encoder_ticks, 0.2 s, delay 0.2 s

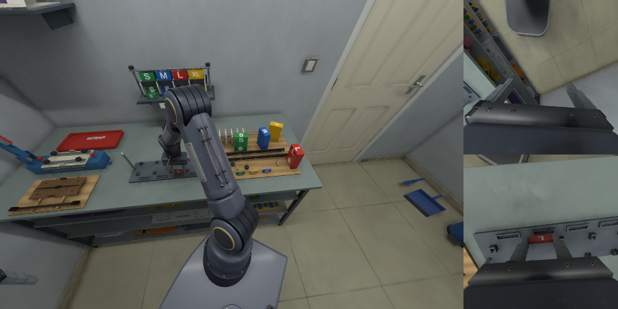R joints 9 35 -18 99 -8 36 39, 471 -369 68, 10 2 -100, 83 54 9, 49. L joints -15 12 2 98 -20 77 24, 409 175 302, 0 0 -100, 0 100 0, 110. Torso joints 566. Base. Head -63 49. Camera 8 -70 737, 29 -59 -75, -89 -45 0
2147,2444,1841,3170,1957,2452,2497,49,1873,2185,2076,3161,1819,2927,2316,110,566,0,0,2048,1327,2605

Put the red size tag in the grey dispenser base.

2142,2473,1849,3143,1966,2448,2506,39,1873,2185,2076,3161,1820,2928,2316,110,566,0,0,2048,1328,2605
